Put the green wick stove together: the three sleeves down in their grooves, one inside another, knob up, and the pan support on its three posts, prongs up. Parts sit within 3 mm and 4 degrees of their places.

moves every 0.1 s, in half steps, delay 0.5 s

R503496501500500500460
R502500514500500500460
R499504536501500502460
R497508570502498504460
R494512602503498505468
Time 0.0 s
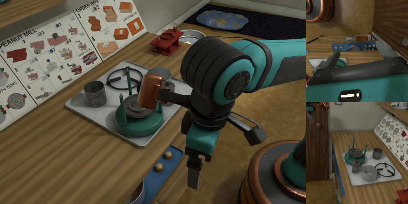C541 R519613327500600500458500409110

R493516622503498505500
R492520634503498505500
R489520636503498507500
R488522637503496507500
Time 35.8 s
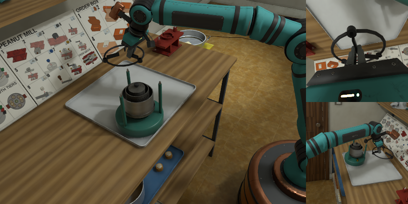C541 R469639482469593521444500417006

R547488364499460501500
R547498366499460501500
R541516384498462501500
R534532407498468501500
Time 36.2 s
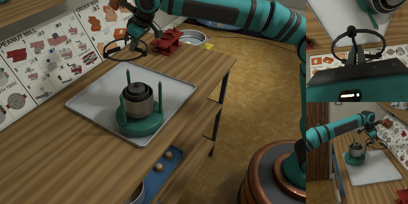C541 R474624465466592518455500411006

R523540442497478500500
R512538471498486501500
R506524490
hold
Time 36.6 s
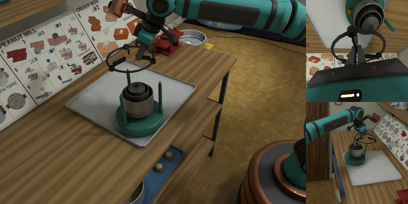C541 R482621442463592510476500403006

R504498500500500500500
hold
hold
hold
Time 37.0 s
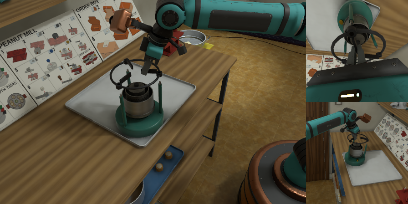C541 R486628430462593503491500400006

hold
hold
R504496503
hold
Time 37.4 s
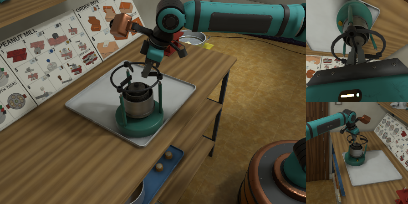C541 R486629430462593503492500400006

hold
R504506503
R504516503
R504522503
R504522503
R503518501
R503516501
R503510501
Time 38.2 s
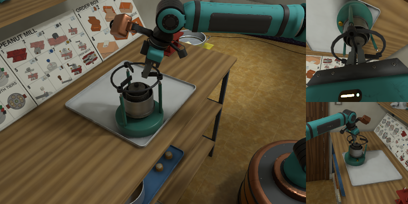C541 R486630430462593503492500400006

R503504501
hold
hold
R503498501500500500516
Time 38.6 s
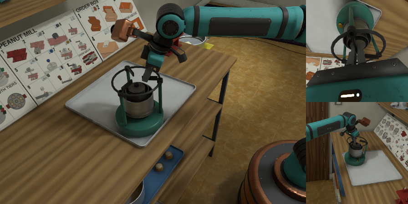C541 R486634430462593503492500400006

hold
hold
hold
R503494501
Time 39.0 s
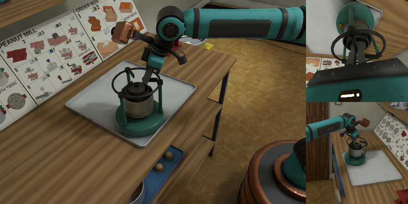C541 R486636430462593503492500400006

R503476501
R505454502
R514424501
R528404501
R545406499
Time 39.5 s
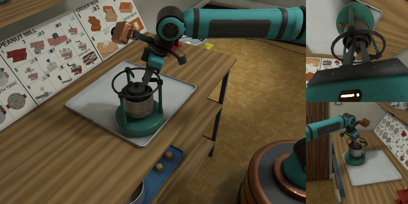C541 R486636430462593503492500400022

R558424498
R555448497
R545466499
R525482500
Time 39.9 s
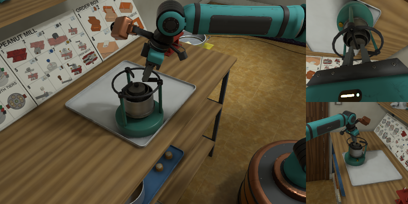C541 R486630430462593503492500400022

hold
R507494501
hold
hold
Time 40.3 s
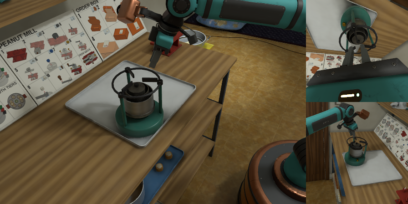C541 R494617430462592503492500400022

hold
hold
hold
hold
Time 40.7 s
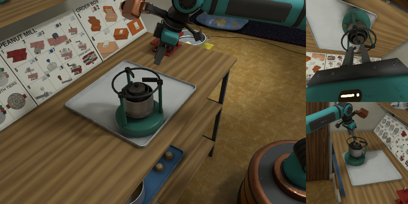C541 R497615429462593503492500400022

hold
hold
hold
hold
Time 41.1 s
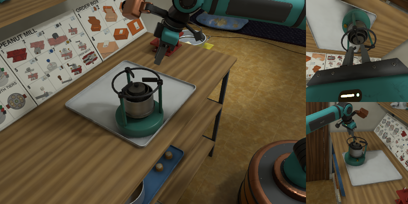C541 R497615429462593503492500400022

hold
hold
hold
hold
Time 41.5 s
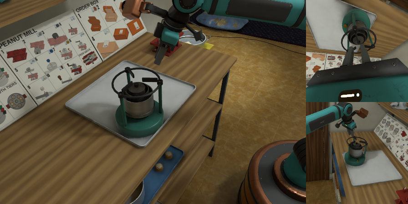C541 R497615429462593503492500400022

done
